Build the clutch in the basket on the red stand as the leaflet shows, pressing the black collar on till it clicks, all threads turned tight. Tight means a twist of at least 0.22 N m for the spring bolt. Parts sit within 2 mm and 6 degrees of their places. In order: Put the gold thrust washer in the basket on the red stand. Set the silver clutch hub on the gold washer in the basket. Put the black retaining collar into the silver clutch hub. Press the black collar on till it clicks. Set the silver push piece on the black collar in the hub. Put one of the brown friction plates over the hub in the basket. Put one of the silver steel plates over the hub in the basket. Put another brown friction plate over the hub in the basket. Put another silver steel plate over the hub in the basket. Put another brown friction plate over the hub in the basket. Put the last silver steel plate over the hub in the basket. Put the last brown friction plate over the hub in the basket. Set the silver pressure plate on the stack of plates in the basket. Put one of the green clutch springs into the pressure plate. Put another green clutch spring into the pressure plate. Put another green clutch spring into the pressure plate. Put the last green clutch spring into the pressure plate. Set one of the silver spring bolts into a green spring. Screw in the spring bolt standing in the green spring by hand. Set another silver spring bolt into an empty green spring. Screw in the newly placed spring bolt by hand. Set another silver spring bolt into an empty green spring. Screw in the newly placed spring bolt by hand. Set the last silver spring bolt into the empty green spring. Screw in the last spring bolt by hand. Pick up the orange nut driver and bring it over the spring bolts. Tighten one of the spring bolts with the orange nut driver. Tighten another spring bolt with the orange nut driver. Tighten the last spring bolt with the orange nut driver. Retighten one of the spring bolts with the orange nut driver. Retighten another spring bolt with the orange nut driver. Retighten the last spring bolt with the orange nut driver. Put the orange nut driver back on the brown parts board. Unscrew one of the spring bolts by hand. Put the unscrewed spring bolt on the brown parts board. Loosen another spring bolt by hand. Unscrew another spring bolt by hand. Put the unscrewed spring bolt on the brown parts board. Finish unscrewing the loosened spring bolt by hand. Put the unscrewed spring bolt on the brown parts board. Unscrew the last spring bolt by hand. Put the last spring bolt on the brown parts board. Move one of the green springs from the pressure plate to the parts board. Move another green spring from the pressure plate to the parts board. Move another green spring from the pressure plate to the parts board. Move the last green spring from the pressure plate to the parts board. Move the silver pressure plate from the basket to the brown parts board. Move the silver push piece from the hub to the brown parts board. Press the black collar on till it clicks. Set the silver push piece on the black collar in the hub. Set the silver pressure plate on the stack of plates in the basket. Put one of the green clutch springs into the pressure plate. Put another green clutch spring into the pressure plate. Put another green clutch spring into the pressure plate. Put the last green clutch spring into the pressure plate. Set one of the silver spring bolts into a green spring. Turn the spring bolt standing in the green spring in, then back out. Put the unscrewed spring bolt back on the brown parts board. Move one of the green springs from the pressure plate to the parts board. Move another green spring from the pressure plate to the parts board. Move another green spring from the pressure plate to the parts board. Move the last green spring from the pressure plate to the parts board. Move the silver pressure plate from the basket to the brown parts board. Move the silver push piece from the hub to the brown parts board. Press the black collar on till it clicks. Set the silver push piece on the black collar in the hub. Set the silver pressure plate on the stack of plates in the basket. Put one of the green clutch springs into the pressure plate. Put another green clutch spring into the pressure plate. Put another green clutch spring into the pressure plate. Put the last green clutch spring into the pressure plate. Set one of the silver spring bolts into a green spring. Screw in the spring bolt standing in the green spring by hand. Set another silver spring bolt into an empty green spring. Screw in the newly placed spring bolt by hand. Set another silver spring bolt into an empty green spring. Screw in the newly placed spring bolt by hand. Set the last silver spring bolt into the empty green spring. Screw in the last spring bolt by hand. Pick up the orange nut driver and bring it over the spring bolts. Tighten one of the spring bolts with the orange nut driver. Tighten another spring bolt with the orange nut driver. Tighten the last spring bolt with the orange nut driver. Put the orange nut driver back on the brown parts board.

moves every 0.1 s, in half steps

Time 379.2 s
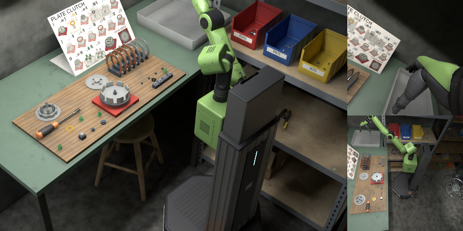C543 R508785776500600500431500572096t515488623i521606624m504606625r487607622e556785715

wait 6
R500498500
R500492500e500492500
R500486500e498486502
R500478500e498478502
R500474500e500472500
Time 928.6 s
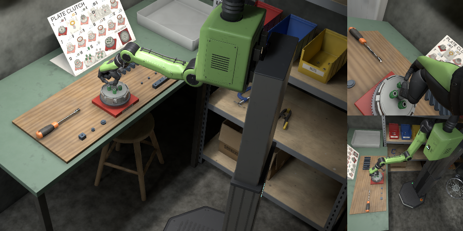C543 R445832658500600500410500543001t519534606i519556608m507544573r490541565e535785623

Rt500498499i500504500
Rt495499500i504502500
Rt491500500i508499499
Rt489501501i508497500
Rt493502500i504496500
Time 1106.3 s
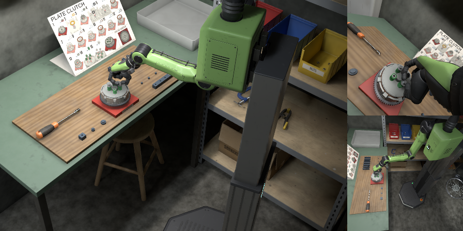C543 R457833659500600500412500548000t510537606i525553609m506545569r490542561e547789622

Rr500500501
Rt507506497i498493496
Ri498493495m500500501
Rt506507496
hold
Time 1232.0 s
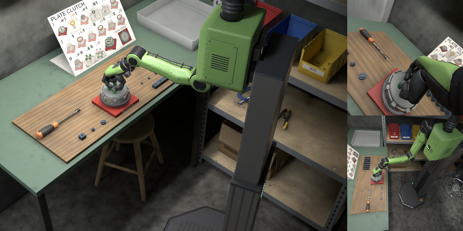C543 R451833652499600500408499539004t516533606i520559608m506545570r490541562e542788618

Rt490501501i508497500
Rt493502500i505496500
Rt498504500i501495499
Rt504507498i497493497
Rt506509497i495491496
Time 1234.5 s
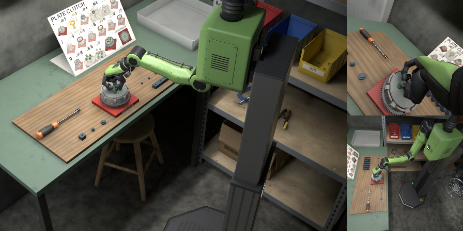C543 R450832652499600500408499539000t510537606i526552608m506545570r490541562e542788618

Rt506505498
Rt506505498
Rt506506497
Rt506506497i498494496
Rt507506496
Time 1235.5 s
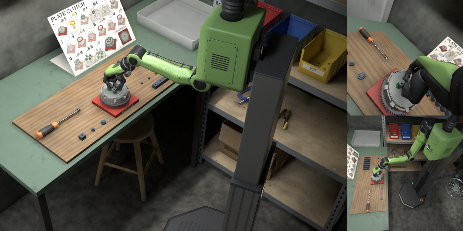C543 R451833652499600500408499539000t515535606i520554608m506545570r490541562e542788618

Rt504496500i498506500
Rt501498500i500505500
Rt496499500i504502500
Rt492501500i507499500
Rt491502500i508496500
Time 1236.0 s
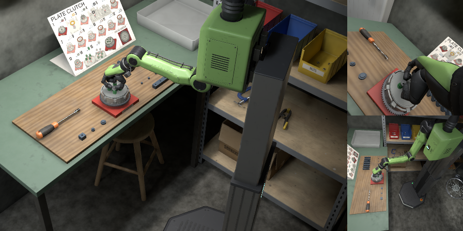C543 R451833652499600500408499539003t512533606i524558608m506545570r490541562e542788618

Rt494503500i504496500
Rt500504499i500494499
Rt505507498i496492497
Rt506509497i495491496
Rt506506499
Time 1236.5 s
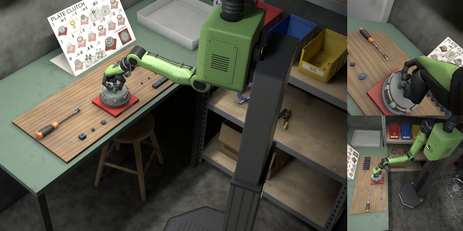C543 R451832652499600500408499539000t510537606i526552608m506545570r490541562e542788618

Rt506506498
hold
Rt507506496i495494495
hold
Rt507506496
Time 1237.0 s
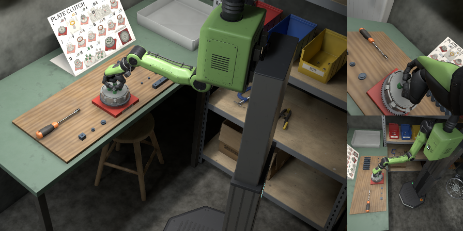C543 R451832652499600500408499539000t514535607i522554609m506545570r490541562e542788618

Rt506507496i498493495
hold
hold
Rt502499499i498501499
Rt502498499i498504499
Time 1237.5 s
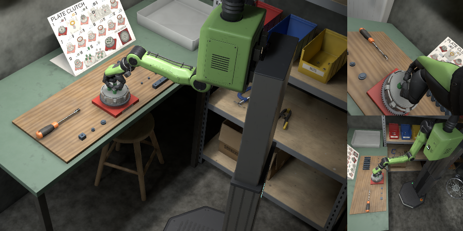C543 R451832652499600500408499539000t518534606i519555608m506545570r490541562e542788618

Ri498505499
Rt498498500i502504500
Rt493500500i506500500
Rt490501500i508497500
Rt491502500
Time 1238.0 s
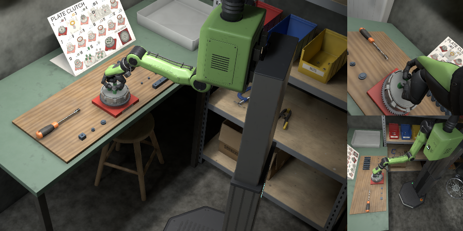C543 R451833652499600500408499539002t511533606i526557608m506545570r490541562e542788618

Rt497503500i502495500
Rt503506499i498493498
Rt506509498i495491497
Rt507506499
Rt506505498
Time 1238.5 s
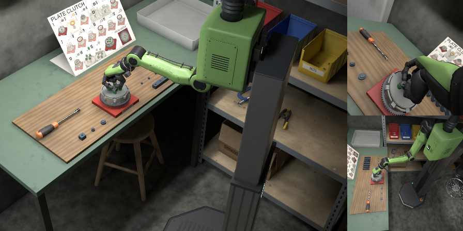C543 R450832652499600500408499539000t511537607i525553609m506545570r490541562e542788618

hold
Rt506505497
Rt507506496i496494495
Rt507506496
Rt507506496
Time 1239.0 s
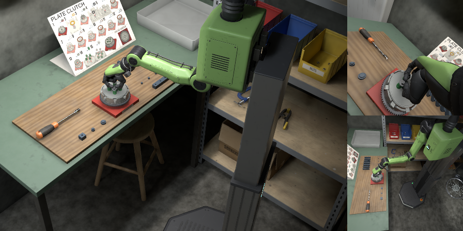C543 R451833652499600500408499539000t513536606i521553608m506545570r490541562e542788618

Ri499494496
Rt506507496
Rt504499500i498502501
Rt505498499i499505500
Rt505496499i499506500
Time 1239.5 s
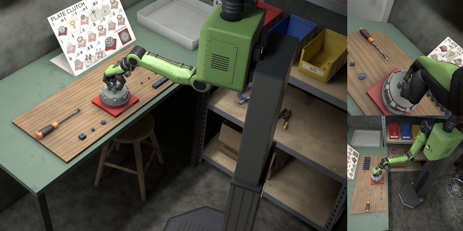C543 R451833652499600500408499539001t518534606i519556608m506545570r490541562e542788618

Rt501498500i501504500
Rt495499500i504501500
Rt491501500i508498500
Rt490502500i507497500
Rt495503500i504496500
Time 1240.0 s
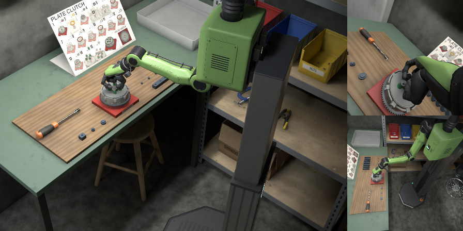C543 R451833652499600500408499539002t509534606i527556608m506545570r490541562e542788618

R500500500t501505500i499494499
Rt505508498i495492497
Rt506508497i495491496
Rt506505498i496493497
hold
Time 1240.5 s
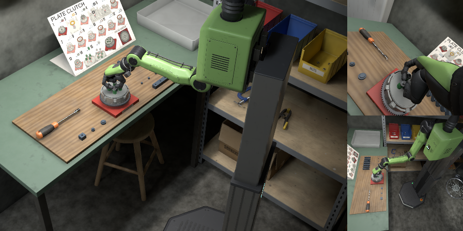C543 R450832652499600500408499539000t511537607i526552609m506545570r490541562e542788618

Rt506505497i495494496
Rt507506496
hold
Rt506507496i498493495
Rt505508496
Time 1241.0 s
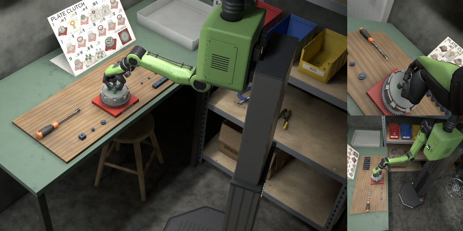C543 R451833652499600500408499539000t515534607i519554609m506545570r490541562e542788618

Rt505508496i500494496
hold
Rt502500499i500502500
Rt502498499i499505500
Rt500498499i499505499
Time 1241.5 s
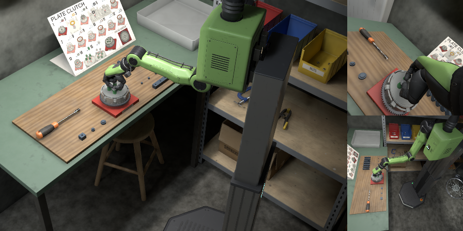C543 R451833652499600500408499539002t518533606i519557608m506545570r490541562e542788618

Rt497498500i503503500
Rt492500500i506500500
Rt491502500i508497500
Ri505496500
Rt498504500i501495499
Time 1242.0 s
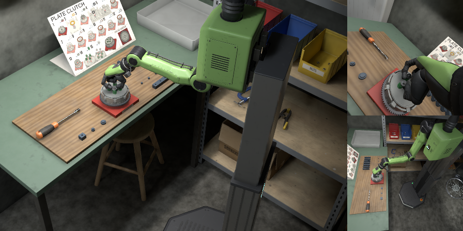C543 R451833652499600500408499539001t509534606i527556608m506545570r490541562e542788618

Rt504507499i497492498
Rt506509498i495491497
Rt506506498
Ri496494496
Rt507505497i496494495
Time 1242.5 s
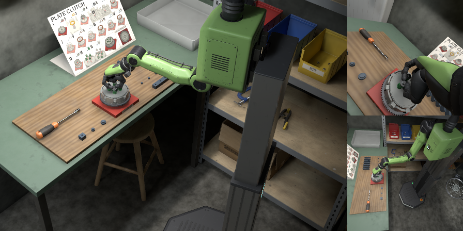C543 R451832652499600500408499539000t511537607i525553609m506545570r490541562e542788618

hold
Rt507506496i496494495
Rt507507496
Ri496493495
Rt506507496
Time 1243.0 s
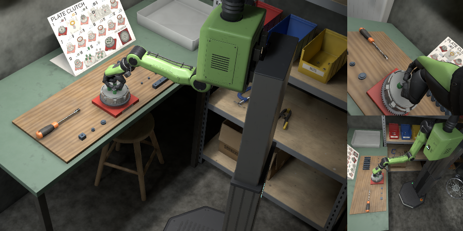C543 R451833652499600500408499539000t516535607i519554609m506545570r490541562e542788618

Ri499493496
Rt502500499i500501500
Rt502499499i500504500
Rt501498499i499505500
Rt498498500i501504500
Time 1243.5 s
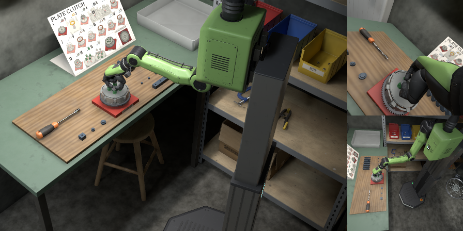C543 R451833652499600500408499539003t519533606i518558608m506545570r490541562e542788618

Rt494499500i505501500
Rt491501500i508498500
Rt491502500i507497500
Rt496503500i503496499
Rt502506499i499493498
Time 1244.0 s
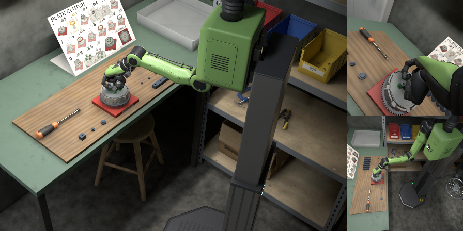C543 R451833652499600500408499539000t508535606i527555608m506545570r490541562e542788618

Rt506508498i495491497
Rt507507498i495492497
Rt506505498
hold
Rt506506497
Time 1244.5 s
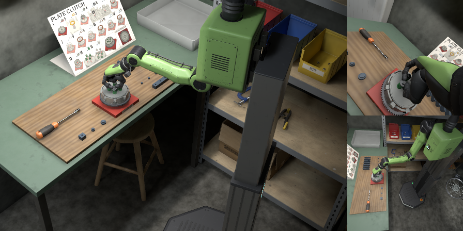C543 R450832652499600500408499539000t511536607i524553609m506545570r490541562e542788618

Rt507506496i497494495
Ri496494495
Rt507507496
Rt506507496
hold
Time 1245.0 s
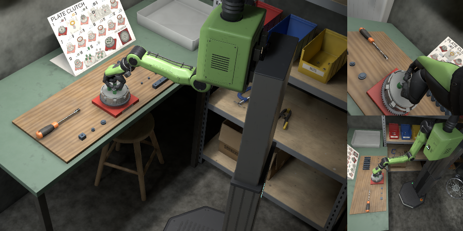C543 R451833652499600500408499539000t516535607i520554609m506545570r490541562e542788618

Rt503499499i499500499
Ri499503499
Rt502498499i498505499
Rt500498500i500504500
Rt496499500i504502500
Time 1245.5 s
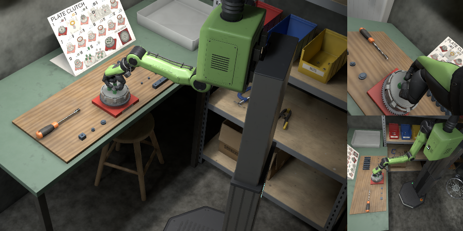C543 R451833652499600500408499539004t518533606i519559608m506545570r490541562e542788618

Rt492500500i507499500
Rt491502500i508497500
Rt493503500i504496500
Rt499505499i500494499
Rt504507498i496492497
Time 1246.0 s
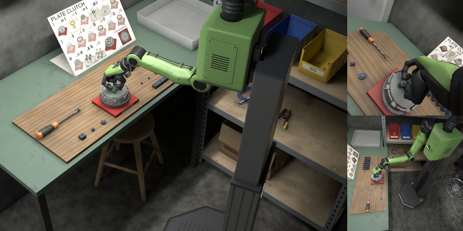C543 R451833652499600500408499539000t509537605i526553607m506545570r490541562e542788618

Rt507508498i495491497
Rt506505499i496493497
Rt506505498
Rt507505497
Ri495494495
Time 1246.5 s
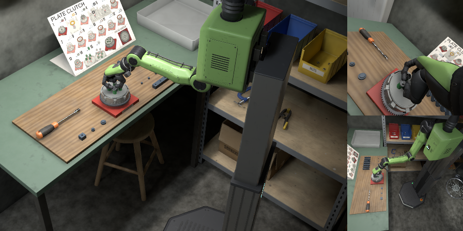C543 R451832652499600500408499539000t511537606i526552609m506545570r490541562e542788618

Rt507505497
Rt507506496
Rt507506496i498494496
hold
Rt506506497
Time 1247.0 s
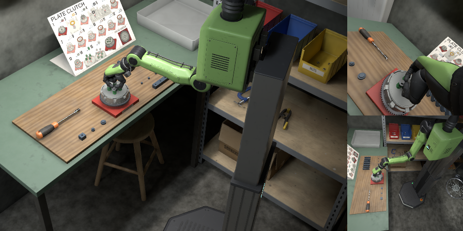C543 R450833653499600501408499539000t514536606i519553608m506545570r490541562e542788618

Rt504498500i499503500
Rt505497500i499506500
Rt504496500
Rt499498500i502504500
Rt494500500i506500500
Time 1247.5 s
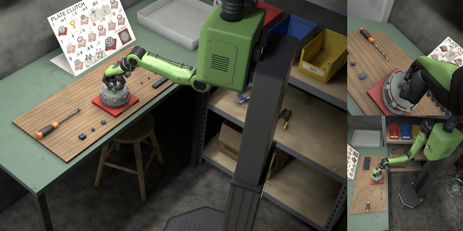C543 R451833652499600500408499539004t517532606i520559608m506545570r490541562e542788618

Rt491501500i509497500
Rt491502500
Rt497503500i502495500
Rt503506499i497493498
Rt506509498i494491497
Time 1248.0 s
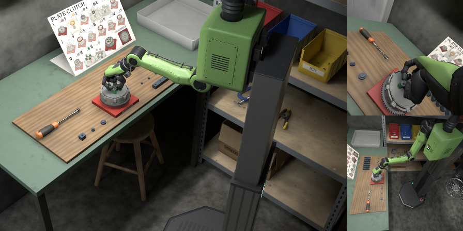C543 R451833652499600500408499539000t510537606i526553608m506545570r490541562e542788618

Rt506506498
Rt506506498
Rt506506497
Rt506506496i498493495
hold
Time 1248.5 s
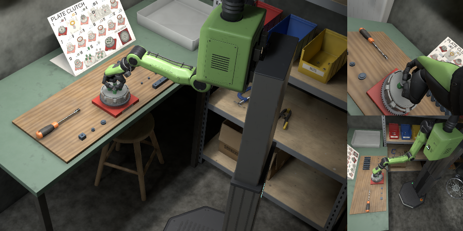C543 R451832652499600500408499539000t514535607i523554609m506545570r490541562e542788618

Rt505507496i497493495
Rt505507496
Rt506507496
Ri500493496
Rt502500499i500501499
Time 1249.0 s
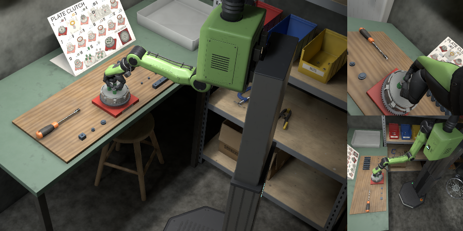C543 R451833652499600500408499539000t517534607i519554608m506545570r490541562e542788618

Rt501499499i499504500
Rt501498499i499505500
Rt499498500i501504500
Rt495499500i505501500
Rt492501500i508498500
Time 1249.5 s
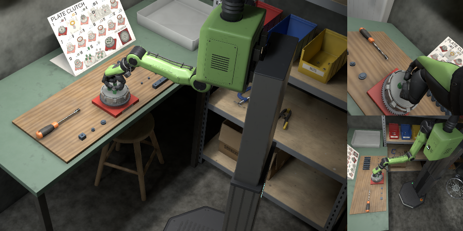C543 R451833652499600500408499539004t515533606i522559608m506545570r490541562e542788618

Rt491502500i507497500
R500500500t495503500i504496499
Rt500505499i499494498
Rt505508498i495492497
Rt506508498i495491497
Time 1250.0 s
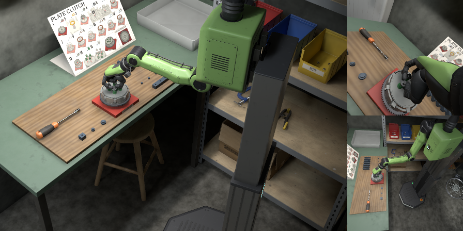C543 R450833652499600500408499539000t510537606i525553608m506545570r490541562e542788618

Rt506505499i496493497
Rt506505498
Rt507505497
Ri496494495
Rt507506496i496494495
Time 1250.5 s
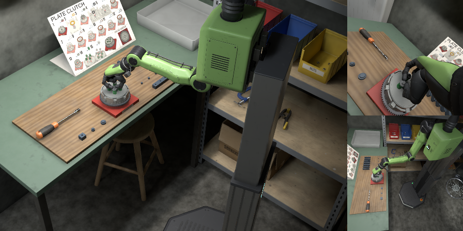C543 R451832652499600500408499539000t513536607i523553609m506545570r490541562e542788618

Rt507507496
Rt506507496
Rt505507496i498493496
Ri499493496
Rt502499499i498502499
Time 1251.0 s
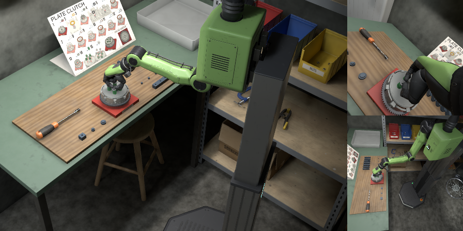C543 R451833652499600500408499539000t517535607i519554609m506545570r490541562e542788618

Rt502498499i499505500
Rt501498499i500505499
Rt497498500i503503500
Rt493500500i507500500
Rt491501500i508497500
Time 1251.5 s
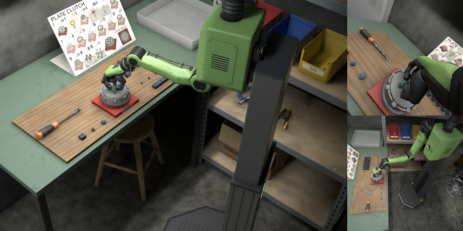C543 R451833652499600500408499539004t513533606i524558608m506545570r490541562e542788618

Rt493502500i505496500
Rt498504500i501495499
Rt503507499i496492498
Rt506509498i495491497
Rt506505498
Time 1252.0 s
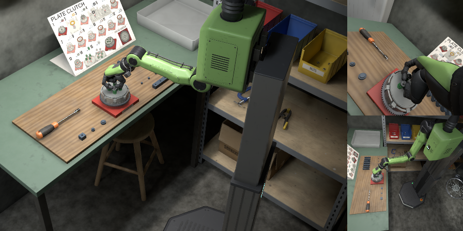C543 R450833652499600500408499539000t510537607i526552608m506545570r490541562e542788618

hold
Rt506505497i495494495
Rt506506497
Rt507506496i496494495
Ri498493495
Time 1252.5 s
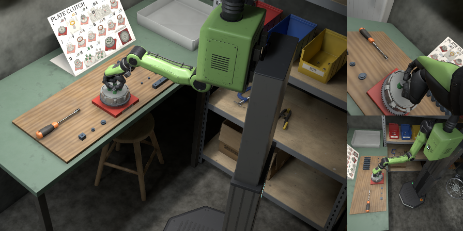C543 R451833652499600500408499539000t515535607i521554609m506545570r490541562e542788618

Rt506507496
hold
Rt505508496i501494496
Rt502500499i500501499
Rt502499499i500504499
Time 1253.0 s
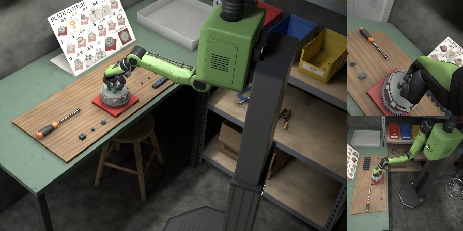C543 R451833652499600500408499539000t518534606i519555608m506545570r490541562e542788618

Rt501498499i499505499
Rt498498500i501504500
Rt494499500i505501500
Rt491501500i508498500
Rt491502500i507496500
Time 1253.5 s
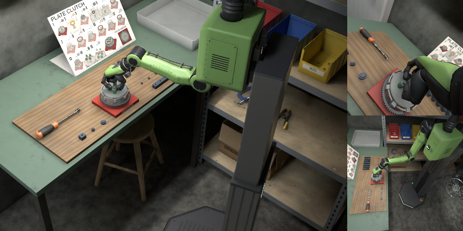C543 R451833652499600500408499539003t511533606i525558608m506545570r490541562e542788618

Rt496503500i503495500
Rt502506499i498493499
Rt506508498i495491497
Rt507506499
hold
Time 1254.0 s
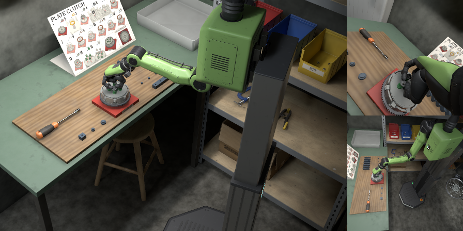C543 R450833652499600500408499539000t511537606i526552609m506545570r490541562e542788618

Rt506505498
Rt506505497i495494495
Rt507505497
Rt507506496
Rt506507496i498493495
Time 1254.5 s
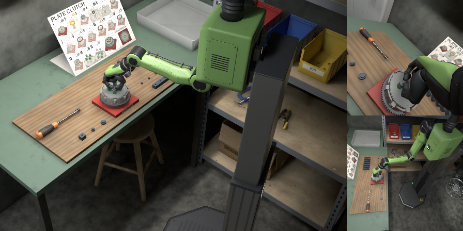C543 R451833652499600500408499539000t515535607i521554609m506545570r490541562e542788618

Rt505507496
Rt505508496
Rt503500499i500500499
Rt502499499i500503499
Rt502498499i499505499
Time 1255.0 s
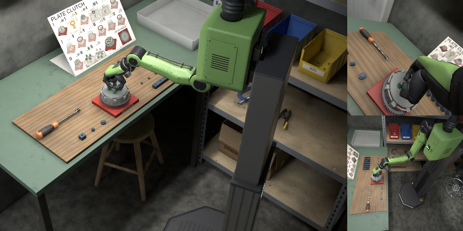C543 R451833652499600500408499539001t518534606i519556608m506545570r490541562e542788618

Rt499498500i500504500
Rt496499500i504502500
Rt492500500i507499500
Rt491502500i508497500
Ri505496500
